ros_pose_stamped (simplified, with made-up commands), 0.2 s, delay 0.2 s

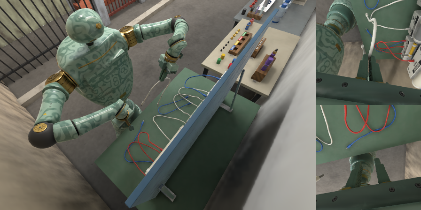R 346 -140 1065, -14 1 -99, -1 -100 -1, 30. L 385 150 1224, -15 -41 -90, 94 -35 1, 5. Base. Camera 751 -260 1859, -37 36 -86, 76 64 -6
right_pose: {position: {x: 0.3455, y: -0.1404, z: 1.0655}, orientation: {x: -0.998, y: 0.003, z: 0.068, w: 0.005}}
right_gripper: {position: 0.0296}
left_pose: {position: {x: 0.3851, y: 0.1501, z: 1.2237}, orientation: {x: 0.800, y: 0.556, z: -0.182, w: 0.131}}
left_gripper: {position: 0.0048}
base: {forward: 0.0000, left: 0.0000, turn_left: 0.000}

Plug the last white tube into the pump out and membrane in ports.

right_pose: {position: {x: 0.3455, y: -0.1401, z: 1.0655}, orientation: {x: -0.998, y: 0.003, z: 0.067, w: 0.005}}
left_pose: {position: {x: 0.3849, y: 0.1505, z: 1.2238}, orientation: {x: 0.800, y: 0.556, z: -0.183, w: 0.131}}
left_gripper: {position: 0.0000}
base: {forward: 0.0012, left: -0.0009, turn_left: 0.002}
